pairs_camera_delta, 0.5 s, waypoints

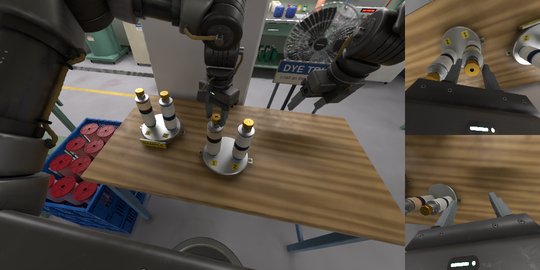R 307 -89 457, -3 36 93, 100 -5 5, 74. L 43 -54 500, 0 66 75, -72 -52 46, 47. Base. Head 11 49. Camera 558, 0 -66 -75

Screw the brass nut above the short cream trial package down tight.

R: position x=+0 y=+0 z=+0 | L: position x=+0 y=-1 z=+1 rotation rx=+0.0 ry=-0.3 rz=-0.4 grip=-40 | base forward=+0 left=+0 turn_left=+0.0 | head pan=-0.5 tilt=+0.0
